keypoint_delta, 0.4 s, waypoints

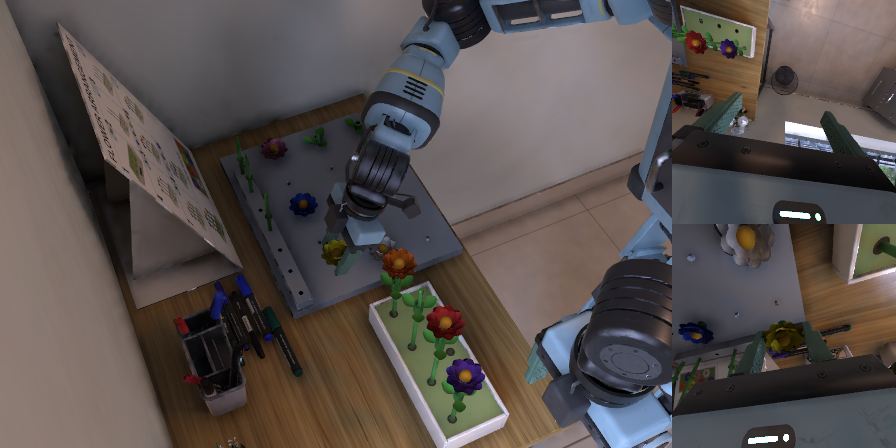R -7 1082 708, -33 94 -12, 35 0 -94, 50. L 220 711 270, 0 100 0, 42 0 -91, 110. Base. Camera 1178, -1 81 58, 100 1 0

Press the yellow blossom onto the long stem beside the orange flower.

R538367421520501521472501536 L500500500 B500500500
